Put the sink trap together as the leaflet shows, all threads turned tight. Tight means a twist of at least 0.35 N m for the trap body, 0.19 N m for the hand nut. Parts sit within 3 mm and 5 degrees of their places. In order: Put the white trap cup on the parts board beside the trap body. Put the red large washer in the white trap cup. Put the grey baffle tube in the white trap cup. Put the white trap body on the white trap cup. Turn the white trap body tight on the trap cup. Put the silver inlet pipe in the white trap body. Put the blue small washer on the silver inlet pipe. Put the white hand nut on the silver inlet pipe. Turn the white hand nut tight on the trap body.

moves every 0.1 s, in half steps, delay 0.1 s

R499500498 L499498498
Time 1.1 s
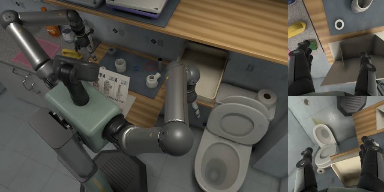C556 R535741396499600500425499566126t500425645i523574647m500574647r477574647e517662321 L397775515499600499575500434126t500576645i523426647m500426647r477426647e334681480

hold
R499504496
R499510496e500512500 Le501506496
R499516496e499520502 L499496496e502512491
R499520498e499524502 Le503514489
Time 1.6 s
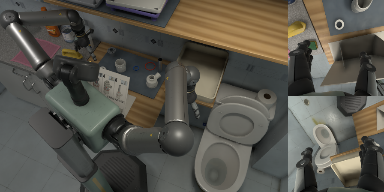C556 R535743396499600500425499566126t500425645i523574647m500574647r477574647e517665321 L397775515499600499575500434126t500576645i523426647m500426647r477426647e334683480

R499524498e501526502 Le503512489
R499530498e501530502 Le505516488
R499534498e501534502 Le504518486
R499538496e501538502 Le506520484
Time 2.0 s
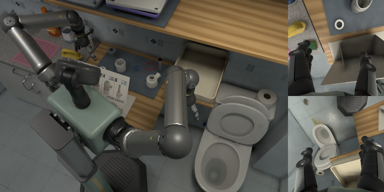C556 R535749396499600500425499566126t500425645i523574647m500574647r477574647e517671321 L397775515499600499575500434126t500576645i523426647m500426647r477426647e334686477

R499540496e500540500 Le507520483
R499540498e501542502 Le507522483
R499542498e501542502 Le509522483
R499542498e501542502 Le510522484
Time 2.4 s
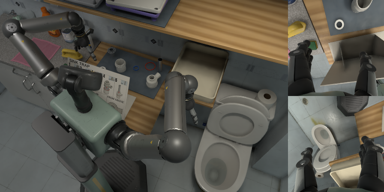C556 R535758396499600500425499566126t500425645i523574647m500574647r477574647e517680321 L397775515499600499575500434126t500576645i523426647m500426647r477426647e336691473

R499542498e500542500 Le510522484
R499538498e500542500 Le511522482
R499536496e498540501 Le511520482
R499534496e498536501 L499498496e512520484
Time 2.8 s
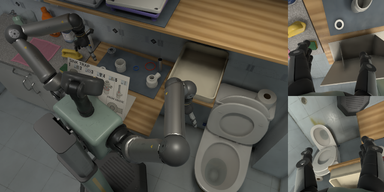C556 R535767396499600500425499566126t500425645i523574647m500574647r477574647e517689321 L397775515499600499575500434126t500576645i523426647m500426647r477426647e338696469

R499532498e501532502 Le510516486
R499528498e502528501 Le509514489
R499524498e502524501 Le510512491
R499518498e501520502 Le508510493
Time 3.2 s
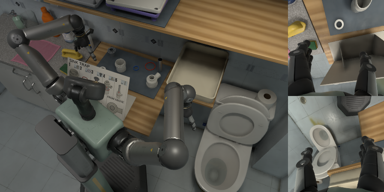C556 R535774396499600500425499566126t500425645i523574647m500574647r477574647e517696321 L397775515499600499575500434126t500576645i523426647m500426647r477426647e339699466

R499512498e501512502 L499500498
Re501506502
hold
hold
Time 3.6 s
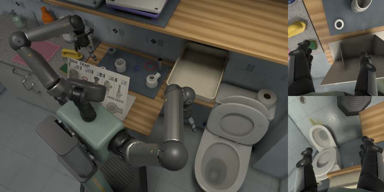C556 R535776396499600500425499566126t500425645i523574647m500574647r477574647e516698321 L397775515499600499575500434126t500576645i523426647m500426647r477426647e340700465

hold
B501498498
B505489492
B511477483
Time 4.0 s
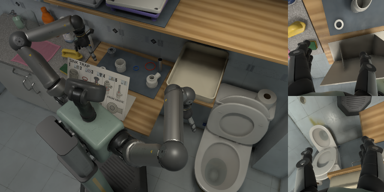C556 R536776395500600500425500566126t500425645i523574647m500574647r477574647e518698320 L399775515500600499575500434126t500576645i523426647m500426647r477426647e343700466

B517464474
B522455467
R509504495 B524448462
B525445459
